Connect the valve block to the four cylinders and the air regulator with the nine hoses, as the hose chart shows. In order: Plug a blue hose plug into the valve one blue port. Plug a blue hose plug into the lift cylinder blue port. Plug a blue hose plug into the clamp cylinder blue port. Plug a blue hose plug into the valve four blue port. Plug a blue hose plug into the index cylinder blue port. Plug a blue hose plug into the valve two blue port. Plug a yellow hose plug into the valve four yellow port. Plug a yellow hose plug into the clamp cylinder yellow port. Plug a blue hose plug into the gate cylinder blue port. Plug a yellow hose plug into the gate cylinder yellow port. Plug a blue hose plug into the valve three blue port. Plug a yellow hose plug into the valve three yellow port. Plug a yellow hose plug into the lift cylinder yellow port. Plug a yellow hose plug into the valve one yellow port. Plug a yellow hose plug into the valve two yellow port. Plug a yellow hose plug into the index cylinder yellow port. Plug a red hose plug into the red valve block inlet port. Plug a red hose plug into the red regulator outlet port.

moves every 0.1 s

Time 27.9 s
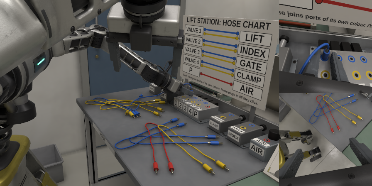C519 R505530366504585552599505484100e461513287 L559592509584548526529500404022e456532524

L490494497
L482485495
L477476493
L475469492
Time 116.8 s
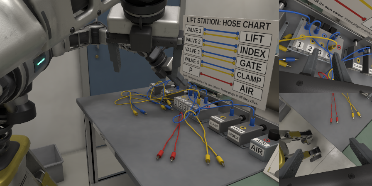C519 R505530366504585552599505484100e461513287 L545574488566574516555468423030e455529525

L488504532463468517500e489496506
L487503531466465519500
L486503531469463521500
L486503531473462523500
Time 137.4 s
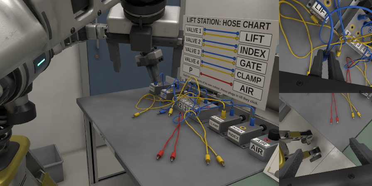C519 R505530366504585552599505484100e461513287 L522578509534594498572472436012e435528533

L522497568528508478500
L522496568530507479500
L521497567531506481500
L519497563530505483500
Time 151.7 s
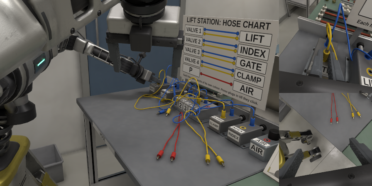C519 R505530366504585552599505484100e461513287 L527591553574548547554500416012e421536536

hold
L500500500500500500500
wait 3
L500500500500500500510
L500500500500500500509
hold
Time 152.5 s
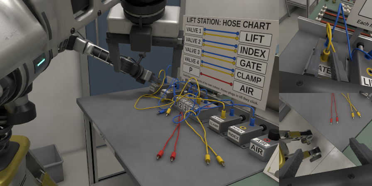C519 R505530366504585552599505484100e461513287 L527591553574548547554500416021e421536536

hold
L499499500
L496498498500500501500
L491494494
L485485490
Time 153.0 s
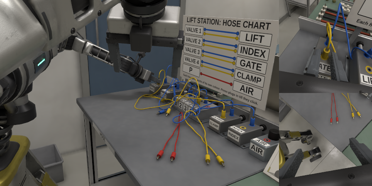C519 R505530366504585552599505484100e461513287 L525590552574548547554501416021e419536536

L481477488
L479471487
L481468485498500503500
L489474478495500513500
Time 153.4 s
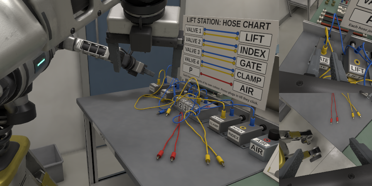C519 R505530366504585552599505484100e461513287 L517578546573550547554501416021e408536536

L498484469491502523500
L505497459486504534500
L507504452483505541497
L507506446480506544500e576475487
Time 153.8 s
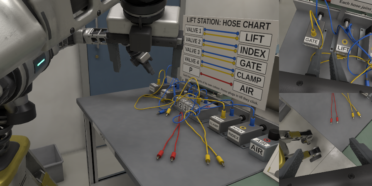C519 R505530366504585552599505484100e461513287 L517575530544584532548508413018e425532535

L505506444477507545500
L504511445477507543500
L504522448477507538500
L503532465484505526500
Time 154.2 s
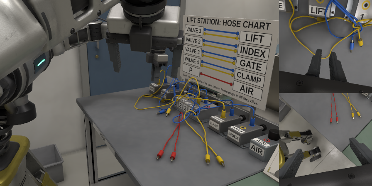C519 R505530366504585552599505484100e461513287 L519581507486599498534503406018e456526523

L501536483492502512500
L499533495497500504500
L500525499
L500514500
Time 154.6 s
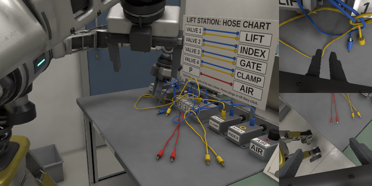C519 R505530366504585552599505484100e461513287 L519594503474596491532500405018e463533519

L500505501
hold
hold
L498500499
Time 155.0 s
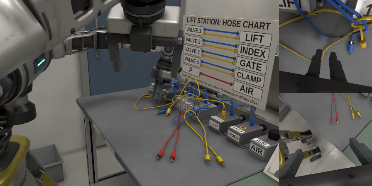C519 R505530366504585552599505484100e461513287 L519595503475596491532500405018e463533519

L494502497
L491508496500500499500
L489515496e490501506
L488519496
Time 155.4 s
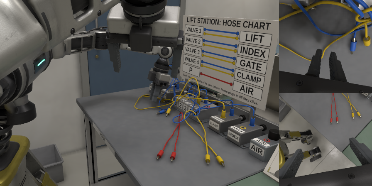C519 R505530366504585552599505484100e461513287 L516599501475597492532500405018e460534521

L489519497
L492517498501500500500
L497512499
L499507499
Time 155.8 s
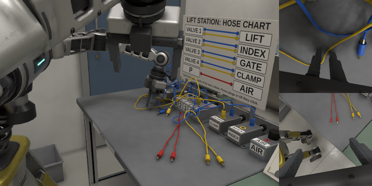C519 R505530366504585552599505484100e461513287 L513606500476597492532501405018e458536523

L500502500
hold
L500500500500500500482
hold
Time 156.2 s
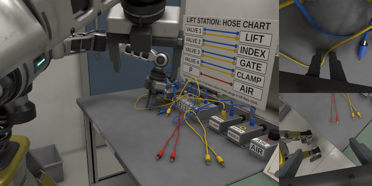C519 R505530366504585552599505484100e461513287 L512606500476597492532501405006e458537523

L500500500
hold
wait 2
L500498500
L498496500
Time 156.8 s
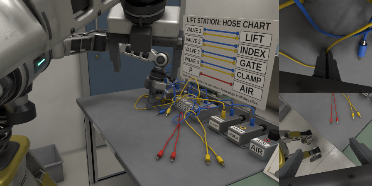C519 R505530366504585552599505484100e461513287 L512606500476597492532501405003e458536523

L489495498
L479495497
L471497496
L467499496
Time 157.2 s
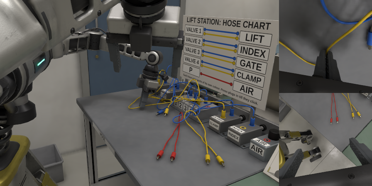C519 R505530366504585552599505484100e461513287 L503604499476597493532501405003e451536527

L464500496
L464500496
L465500495e474498511
L468501495e475497509
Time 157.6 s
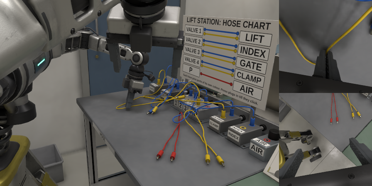C519 R505530366504585552599505484100e461513287 L488604497476597493532501405003e439535532

R500500500 L476501497
L485500499
L493500499
hold
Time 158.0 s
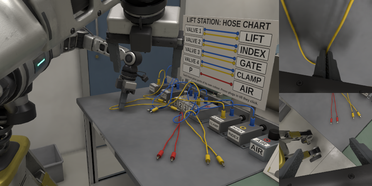C519 R505530366504585552599505484100e461513287 L482604496476597492532501405003e434535534

hold
hold
hold
L498500498
L496501495
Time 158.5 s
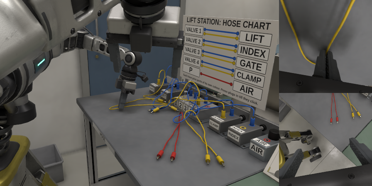C519 R505530366504585552599505484100e461513287 L482604496475597492532501405003e434535534

L494502492
L493502490
L494502491
L495501493
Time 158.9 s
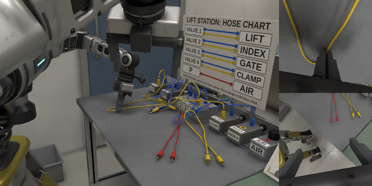C519 R505530366504585552599505484100e461513287 L479605492476597493532501405003e433536534

L497501496499500500500
hold
hold
hold
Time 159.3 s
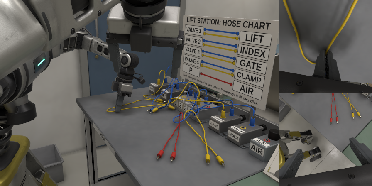C519 R505530366504585552599505484100e461513287 L479605491476597492532500405003e433536534

L497500499
L492500497
L485500495
L479500493
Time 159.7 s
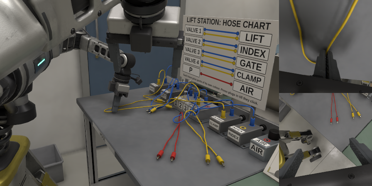C519 R505530366504585552599505484100e461513287 L474605490476597492532500405003e431536535

L475500492
L475500492
L475500492
L476500492
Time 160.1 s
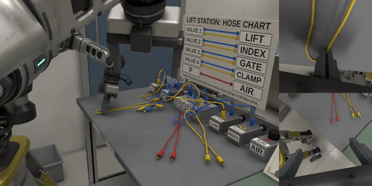C519 R505530366504585552599505484100e461513287 L464605486476597492532500405003e424536536

L482500494
L489500496
L495500498
hold
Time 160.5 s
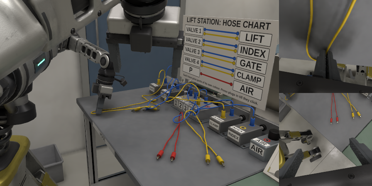C519 R505530366504585552599505484100e461513287 L460605485476597492532500405003e420536536

hold
hold
hold
hold
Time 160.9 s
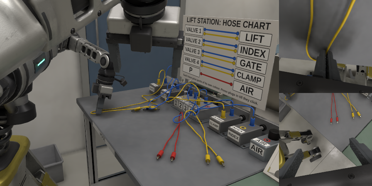C519 R505530366504585552599505484100e461513287 L460605485476597492532500405003e420536536

hold
hold
hold
hold
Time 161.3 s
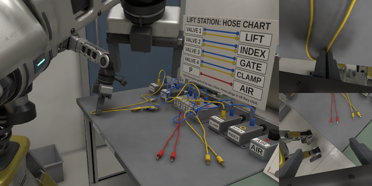C519 R505530366504585552599505484100e461513287 L460605485476597492532500405003e420536536

L502500496
L505500490
L510500479
L515500470500501500500e541497494
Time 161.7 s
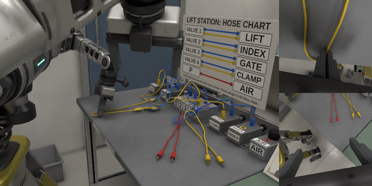C519 R505530366504585552599505484100e461513287 L463605479476597492531500405003e426537535

L517500465500506499500
L518500465500513498500
L517500464500526497500
L516500465500538497500
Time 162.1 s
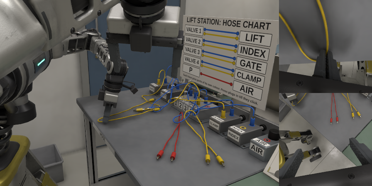C519 R505530366504585552599505484100e461513287 L470605463477597500503500400003e448536528

L512500468500544498500
L509500474500545499500e542496469
L503500485501545501500
L499499494501542502500
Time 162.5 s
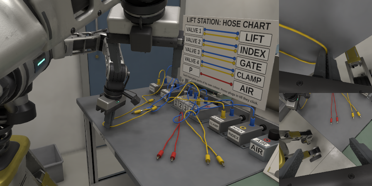C519 R505530366504585552599505484100e461513287 L473605454482597515441501420003e467535516

L497500499501532503500
L498500500501520502500
L499500500501509501500
L500500500500503500500
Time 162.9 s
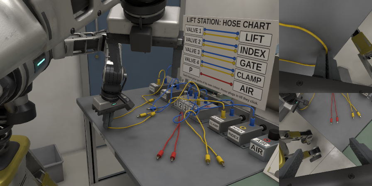C519 R505530366504585552599505484100e461513287 L472605454484597520422500438003e470535512

hold
hold
hold
L500500500500500500523
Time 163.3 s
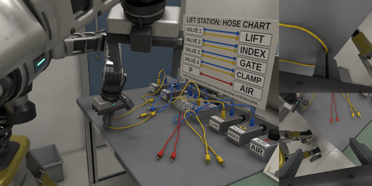C519 R505530366504585552599505484100e461513287 L472605454484597520422500438003e470535512

hold
hold
hold
hold
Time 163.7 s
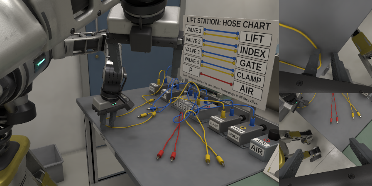C519 R505530366504585552599505484100e461513287 L472605454484597520422500438026e470535512

L500495500
L500489500
L500475500
L500459500
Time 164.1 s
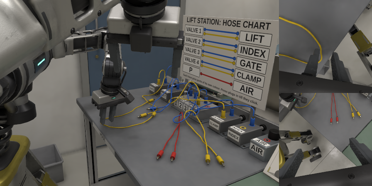C519 R505530366504585552599505484100e461513287 L472598454484597520422500438026e469532513

L500450500
L500449500e494471501
L504458505500497501500e491476503
L511470511500494501500
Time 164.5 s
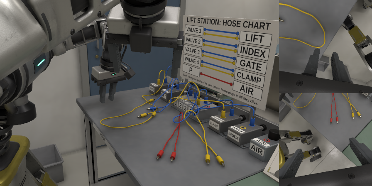C519 R505530366504585552599505484100e461513287 L474578455484597519423500436026e466521514

L522484521500488502500
L534494532500481502504
L542500539500477503500
L544501542501476503500
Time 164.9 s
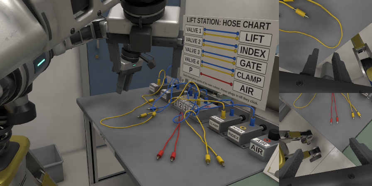C519 R505530366504585552599505484100e461513287 L488575469475596513444497417030e460523520

L545500543501476504500e498502502
L546500543502476504500e505500496
L546500543503476504500e513500490
L546501543504477504500
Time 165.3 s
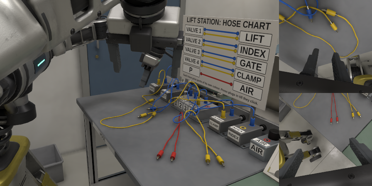C519 R505530366504585552599505484100e461513287 L508575488466594505477497403030e462523519

L542508539504479504500
L535518533503482504500
L524529522503488503500
L513537511502494501500
